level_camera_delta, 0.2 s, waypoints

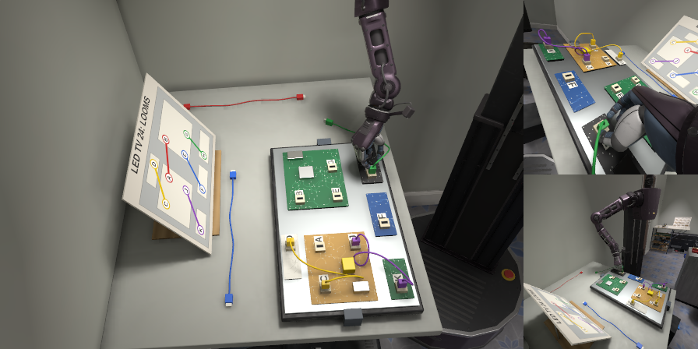R 237 941 784, 27 93 -24, -84 10 -53, 14, tips 13 19 102, 12 56 105, 5 35 65, -8 33 55, -18 33 50. Base. Camera 1040, -5 78 63, 100 6 0

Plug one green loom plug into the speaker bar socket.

R500500500500500500501t500500501i500498501m500501499r500500500l501500500 B500500500
